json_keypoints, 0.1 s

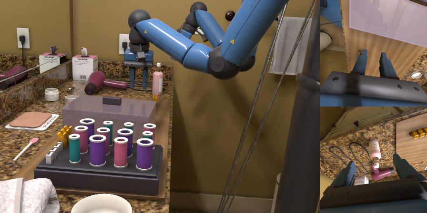R 355 -440 196, 39 -4 -92, 10 99 0, 94. L 479 -61 137, 0 -17 -99, 100 0 0, 33. Base. Camera 356 1045 399, 4 -96 -29, -100 -6 6
{"right": {"points": [308.5, -435.2, 306.1, 349.5, -496.9, 195.8, 361.1, -383.5, 195.6]}, "left": {"points": [478.8, -41.0, 255.0, 505.2, -61.2, 136.7, 452.2, -61.2, 136.7]}, "base": [0.0, 0.0, 0.000]}

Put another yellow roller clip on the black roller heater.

{"right": {"points": [308.7, -435.3, 306.2, 349.7, -497.0, 196.0, 361.2, -383.6, 195.7]}, "left": {"points": [461.4, -90.6, 249.6, 487.8, -111.4, 131.4, 434.8, -111.4, 131.4]}, "base": [0.1, 0.1, 0.000]}
